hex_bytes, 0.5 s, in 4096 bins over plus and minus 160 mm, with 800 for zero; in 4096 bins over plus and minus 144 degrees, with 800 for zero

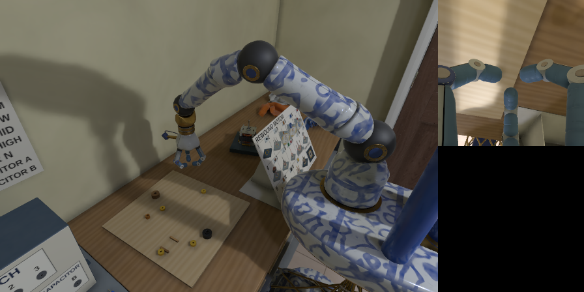R -118 565 767, 0 100 2, 72 -1 69, 24, tips 0 -20 133, 18 10 133, -17 10 133. Base. Camera 681, 0 53 85, 100 0 0

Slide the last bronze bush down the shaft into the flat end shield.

7422078A7800800800D41800800800800800800800800800800800800
